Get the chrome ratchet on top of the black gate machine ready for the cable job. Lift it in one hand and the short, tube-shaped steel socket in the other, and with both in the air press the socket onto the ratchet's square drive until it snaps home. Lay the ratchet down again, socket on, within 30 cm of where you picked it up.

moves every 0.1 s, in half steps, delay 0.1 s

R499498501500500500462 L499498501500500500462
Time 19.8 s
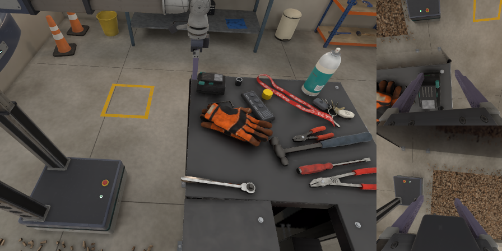C553 R390631236500600500496500400080e375568256 L505631412500600500504500600080e480568413

R507498504500500492500 L499498501499500496500
R523496509502500482500 L496498501499500490500
R538492516502500470500 L490496501499500482500
R555486522502498462500 L487492501499500473500
R573482529502498462500 L490488501496496467500
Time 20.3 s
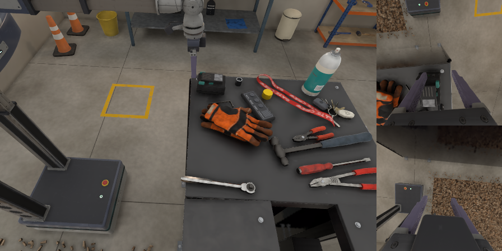C553 R396630238515599501496502400056e373568257 L504631412509600499504500600059e475568413

R589478536500498466500 L497482500493488465500
R606478545500498472500 L510478502486476466500
R621478552500498475500 L520474500479466467500
R632478555500498477500 L533472499472454471500
R639480559500498480500 L541470499465446476500
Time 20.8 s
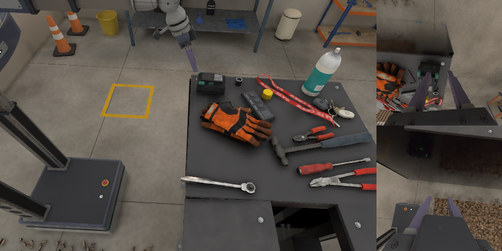C553 R422626249540591502499503400042e378568265 L506626412539592494486513598042e457568416

R644480561502498482500 L548472498456440481500
R647480561500498483500 L552472499449436488500
R647482561499498484500 L554476498446434494500
R645482562499498487500 L552478496443436500500
R642484562500498489500 L550482496445438504500
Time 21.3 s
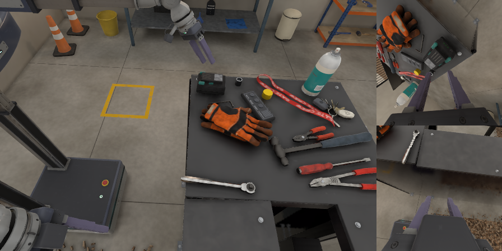C553 R459622265553585503501502400042e403568275 L518620411555582484442551563042e458568420

R642486562500498489500 L548486498445440509500
R642486559500496492500 L548492498445440515500
R642488559499496493500 L548496498446440519500
R641490561499498493500 L550496496446440522500
R638490561 L547496496447440524500
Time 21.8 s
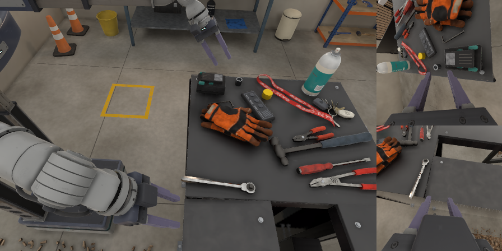C553 R496619280559581504504502400042e433568286 L531618410556579476418557496042e470568424

R627492555499498496500 L545498498449442525500
R617492551 L542496498450440526500
R601492546499498496500 L540496498455444525500
R589494539 L534496497457448522500
R572496533 L527496499466456519500
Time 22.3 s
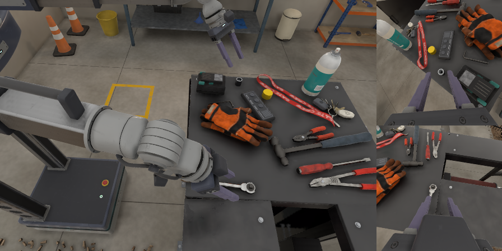C553 R527618294561579503505500400042e463568297 L543618409553579469427524436042e484568427

R558496525499498499500 L521496499473464515500
R542494520 L516496499479474513500
R530496513 L510496499486482508500
R515496507 L504496499491490506500
R504496504
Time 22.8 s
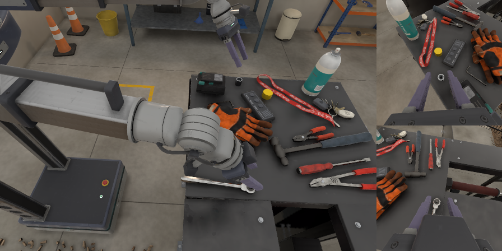C553 R540618299561579503506500400042e476568302 L548618409552579467445501416042e490568428

hold
hold
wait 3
L496496501
hold
hold
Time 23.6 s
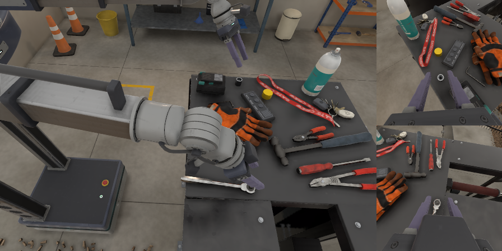C553 R541618299561579503506500400042e477568302 L548618409551579466446500416042e491568428

hold
R497502500 L497502500
R497514500e500518500 L497514500e497518500
R497532500e501534499 L497532500e499534499
R499546501e504544499 L497546500e500544497
R499552501e506548500 L497552500e501548496
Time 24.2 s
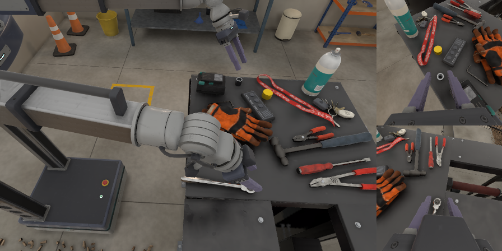C553 R540623299561579503506500400042e477572302 L548623409551579467446500416042e491572428

R499548501e503546500 L497548500e500546497
R497538500e497544497 L497536500e496544501
R497518500e496526499 L499518501e496526501
hold
hold
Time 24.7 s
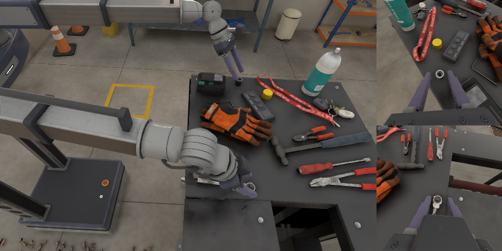C553 R541632299561579504506500400042e477583302 L548632409551579466446500416042e491583428

R497496500
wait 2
R503500503500498503500 L500500497
R508504506499498504500 L503502494503500503500
R511514506498498513500 L503510494506500509500
R507522504498498521500 L501518496510498513500
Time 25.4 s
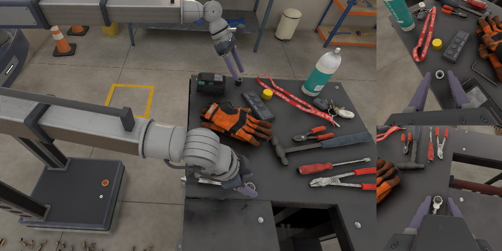C553 R541633300560580504507500400042e479582302 L549633408551580467446500416042e492582428

R504530501497498528500 L501524496513498518500
R501532501498498533500 L500526497514500523500
R499528501498500533500 L499524499513500521500
R497520500500500528500 L499518501513500518500
R497512500500500520500 L497510500510500513500
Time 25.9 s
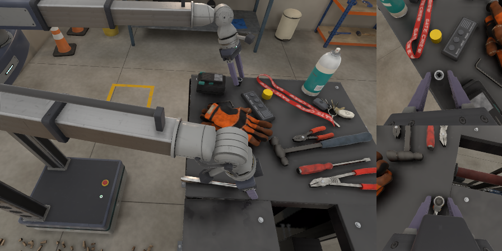C553 R543640300539592503508500400042e494582303 L549639407537590476446500416042e501582422

R497504500498500513500 L497504500506500509500
R496500501
R496498501500500503500 L497498500501500501500
hold
hold
